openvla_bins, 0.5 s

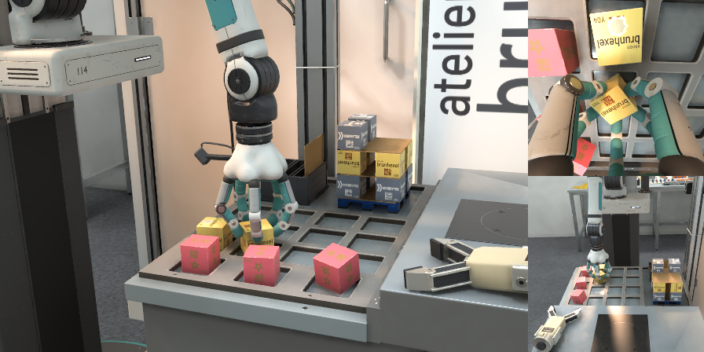R -9 86 1116, 4 96 28, 97 -11 23, 47, tips 0 -33 147, 29 -9 146, 17 26 146, -17 26 146, -30 -9 147. Base. Camera 446, -4 -96 -28

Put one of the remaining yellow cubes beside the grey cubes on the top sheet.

180 75 143 126 85 115 52 128 128 128 127 129 128 129 128 128 128 128 128 128 128 128 128 128 128
